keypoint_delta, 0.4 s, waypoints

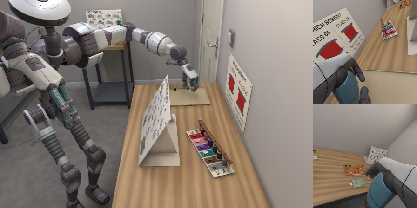R -295 374 576, 1 100 0, 77 0 -64, 119, tips 21 -14 152, 30 130 154, 6 130 155. L 188 779 1393, 5 100 -4, -66 6 75, 6, tips 24 -39 133, 26 -77 136, 9 -54 92. Base. Camera 1643, -2 53 85, 100 4 0

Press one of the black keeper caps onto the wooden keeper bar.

R500500500500501500500501500i500500500m500500500 L421523612500501501490501494t500500500i500500500m500500500 B500500500
